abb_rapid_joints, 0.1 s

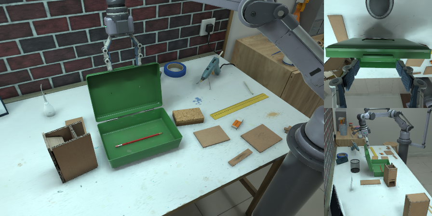R joints 9 57 88 9 100 41, 605 -61 239, -15 18 -97, -76 -65 -1, 82. Camera 299 532 617, 22 -73 -65, -95 -31 3
MoveAbsJ [9.2,56.5,88.5,9.1,99.9,40.7], vmax, fine, tool0;
g_MoveTo 81.7;

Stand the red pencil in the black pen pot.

MoveAbsJ [8.8,55.8,88.9,8.9,100.1,39.6], vmax, fine, tool0;
